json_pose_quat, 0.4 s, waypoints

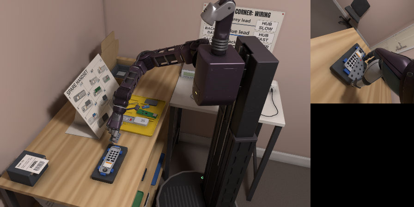R 481 22 96, 16 4 -99, 27 96 8, 44, tips 12 1 105, 13 78 106, 5 38 53, -9 36 47, -18 35 43. Base. Camera 410 964 1003, -9 -79 -60, -100 9 4
{"arm": {"position": [0.481, 0.022, 0.096], "rotation": [0.078, 0.140, 0.987, 0.030], "gripper": 0.044, "thumb": [0.012, 0.001, 0.105], "index": [0.013, 0.078, 0.106], "middle": [0.005, 0.038, 0.053], "ring": [-0.009, 0.036, 0.047], "little": [-0.018, 0.035, 0.043]}, "base": [0.000, 0.000, 0.000]}

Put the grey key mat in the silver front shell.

{"arm": {"position": [0.497, 0.080, 0.064], "rotation": [0.005, 0.175, 0.985, -0.003], "gripper": 0.028, "thumb": [0.013, 0.010, 0.105], "index": [0.013, 0.068, 0.106], "middle": [0.005, 0.037, 0.055]}}
